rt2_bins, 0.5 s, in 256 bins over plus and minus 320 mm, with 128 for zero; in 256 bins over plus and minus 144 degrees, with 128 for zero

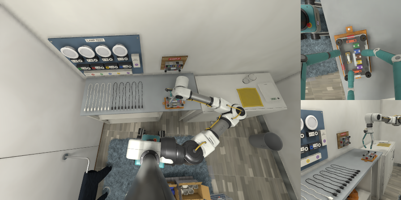R 463 -160 136, 0 0 -100, 85 -53 0, 55, tips 0 -34 200, 30 17 200, -30 17 200. Base. Camera 107 4 1042, 34 4 -94, 10 -99 0

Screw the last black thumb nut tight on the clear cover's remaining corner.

0 129 127 133 128 128 128 174 128 128 128 128 128 128 128 128 128 128 128 128
